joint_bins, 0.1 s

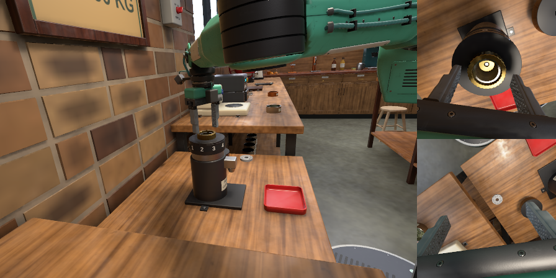R joints 107 17 -79 110 111 -98 96, 424 19 467, 0 0 -100, 0 100 0, 110. L joints 81 65 -85 107 85 -88 -147, 547 375 246, 0 0 -100, -15 -99 0, 72. Torso joints 697. Camera 119 901 429, 59 -74 -32, -79 -61 -6

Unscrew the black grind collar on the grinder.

128 128 128 128 128 128 128 255 128 128 124 128 127 131 128 163 128
